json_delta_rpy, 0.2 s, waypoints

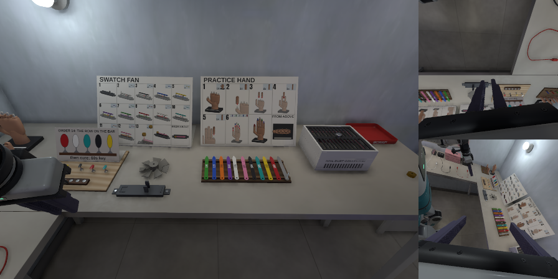R 300 -363 422, 54 55 -64, 83 -47 29, 128. L 459 220 202, 43 0 -90, 0 100 0, 18. Base. Head -10 34. Camera 157 -15 538, 81 -14 -57, -17 -98 0

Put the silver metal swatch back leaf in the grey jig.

{"right": {"position": {"x": 0.1, "y": 0.1, "z": -0.3}}, "left": {"position": {"x": 0.5, "y": -0.7, "z": 0.8}, "rotation": {"roll": -0.1, "pitch": -0.1, "yaw": 0.0}}, "base": {"forward": 4.5, "left": 0.0, "turn_left": -0.7}}
